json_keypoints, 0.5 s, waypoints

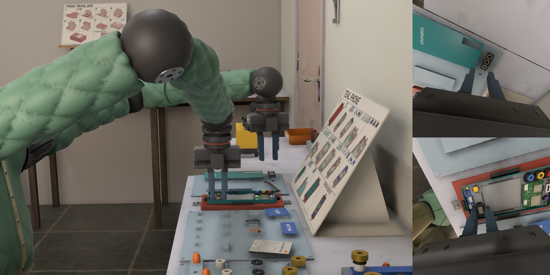R 551 334 849, 0 0 -100, 98 20 0, 17. L 639 605 890, 2 -4 -100, 92 38 0, 28. Camera 856 -1072 1269, -23 96 -19, 97 23 -3
{"right": {"points": [550.6, 333.9, 969.1, 532.6, 330.3, 849.1, 568.5, 337.5, 849.1]}, "left": {"points": [637.2, 609.7, 1009.4, 661.6, 613.9, 889.5, 617.0, 595.4, 889.6]}}

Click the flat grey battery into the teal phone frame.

{"right": {"points": [563.9, 311.3, 986.9, 545.8, 308.0, 866.9, 581.8, 314.4, 866.9]}, "left": {"points": [637.5, 609.8, 1008.9, 661.8, 614.0, 889.0, 617.2, 595.5, 889.0]}}
